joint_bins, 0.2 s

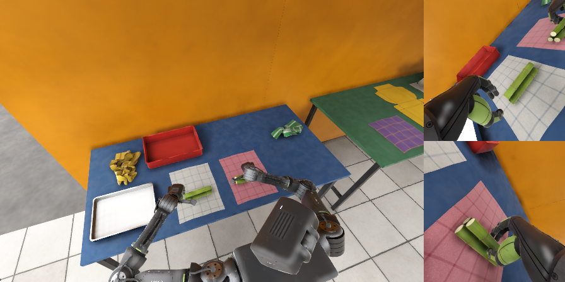R joints 57 26 -63 104 20 -105 50, 524 -149 847, -1 -35 -94, 100 -5 0, 21, tips 14 29 124, 24 65 125, 6 65 125, -10 43 56, -22 42 50. L joints 61 73 -58 122 65 -60 31, 469 271 921, 9 -3 -100, -94 32 -10, 31, tips 15 -24 124, 23 -70 125, 6 -70 125, -10 -40 66, -22 -39 59. Torso joints 353. Base. Camera -52 249 1909, 64 -19 -74, -30 -95 -2

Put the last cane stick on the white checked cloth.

127 128 128 128 127 129 128 16 128 128 128 128 128 128 128 128 128 128 128 128 128 128 128 128 128 128 128 128 128 128 83 128 128 128 128 128 128 128 128 128 128 128 128 128 128 128 128 128 128 128
